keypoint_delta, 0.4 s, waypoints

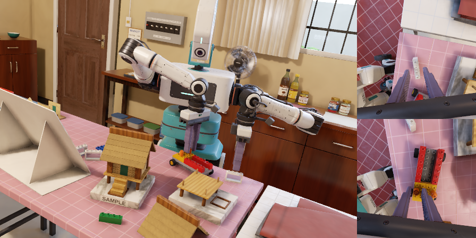R 113 498 1153, 0 100 0, -70 0 -71, 27. L 286 498 1053, 1 100 1, -18 1 -98, 36. Base. Camera 1371, 4 31 95, 99 -13 0

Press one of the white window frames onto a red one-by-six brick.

R462469497528500528472500471 L501502500498500500497500500 B500500500
